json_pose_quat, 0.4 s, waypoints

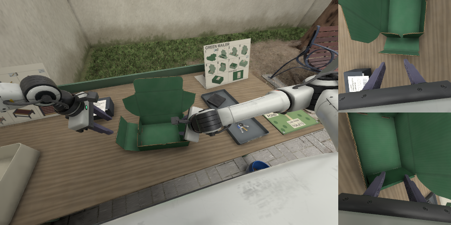R 431 -172 75, 52 3 -86, 78 -44 45, 61. L 488 167 138, 19 -23 -96, -98 -6 -18, 60. Base. Camera 142 -20 565, 62 -17 -77, -26 -96 0
{"right": {"position": [0.431, -0.172, 0.075], "rotation": [0.129, 0.815, 0.514, 0.234], "gripper": 0.061}, "left": {"position": [0.488, 0.167, 0.138], "rotation": [0.017, 0.713, -0.685, 0.149], "gripper": 0.060}, "base": [0.000, 0.000, 0.000]}

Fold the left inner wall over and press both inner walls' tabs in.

{"right": {"position": [0.431, -0.175, 0.065], "rotation": [0.120, 0.818, 0.517, 0.223], "gripper": 0.060}, "left": {"position": [0.486, 0.159, 0.083], "rotation": [0.022, 0.716, -0.681, 0.153]}}
